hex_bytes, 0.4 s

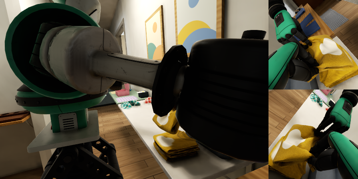R 185 201 545, -2 100 9, -23 -9 97, 0, tips 14 37 125, 21 52 126, 3 52 125, -13 48 122, -28 50 110. L 156 199 644, 3 99 -10, -29 10 95, 0, tips 14 -38 125, 21 -51 126, 4 -50 125, -13 -47 122, -28 -48 110. Base. Camera 408, -1 16 99, 100 9 0

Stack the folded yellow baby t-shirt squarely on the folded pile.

800800800800800800FFF800800800800800800800800800800800800800800800800800800800800800FFF8008008008008008008008008008008008008008008007DB7767FE
